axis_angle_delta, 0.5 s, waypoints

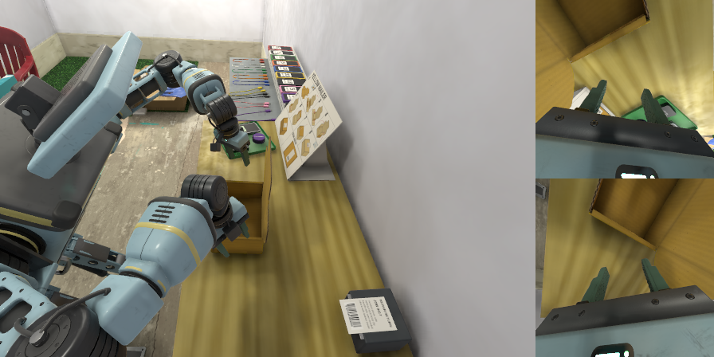R 534 -139 979, 28 7 -96, 75 60 26, 58. L 551 212 966, 25 9 -96, -72 69 -12, 61. Base. Camera 533 -545 1582, 12 72 -68, 99 -10 7

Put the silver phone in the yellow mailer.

right position: 4.8 -4.9 3.1; rotation: 0.61 -0.06 -0.79 31.3; gripper: 6.9
left position: -0.3 7.1 0.2; rotation: -0.26 0.35 0.90 34.0; gripper: 7.5
base: 0.0 0.0 0.0
